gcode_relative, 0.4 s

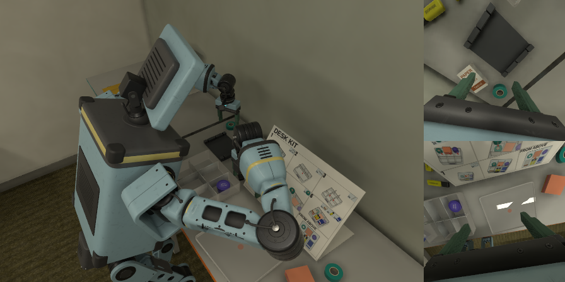R 327 -262 236, -1 0 -100, 0 -100 0, 110. L 563 194 117, 1 -1 -100, -43 90 -1, 80. Base. Camera -100 -811 1012, 37 67 -65, 85 -53 -6

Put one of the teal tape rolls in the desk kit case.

T2 G91 G1 X37.6 Y47.7 Z0.7 A0.6 B0.6 C15.6 S80.4
